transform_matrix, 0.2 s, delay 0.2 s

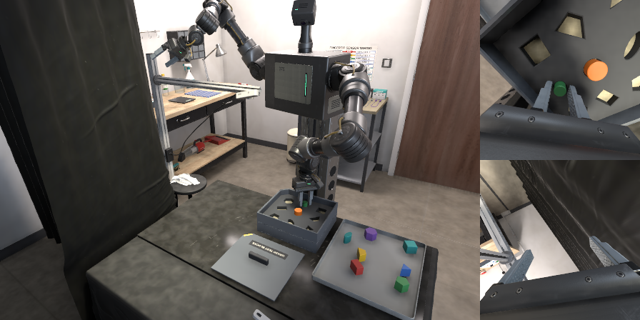R 528 -471 657, 60 -62 -50, 80 44 41, 110. L 297 229 84, 0 0 -100, 86 -51 0, 31. Base. Camera 1201 874 815, -58 -69 -43, -75 66 -4
right matrix: 0.034 0.799 0.601 0.528 0.644 0.442 -0.624 -0.471 -0.764 0.408 -0.499 0.657; gripper: 0.110
left matrix: 0.507 0.862 0.001 0.297 0.862 -0.507 -0.003 0.229 -0.002 0.003 -1.000 0.084; gripper: 0.031
base: 0.000 0.000 0.000

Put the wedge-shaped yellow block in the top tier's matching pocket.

left matrix: 0.514 0.858 0.001 0.297 0.858 -0.514 -0.003 0.232 -0.002 0.002 -1.000 0.115
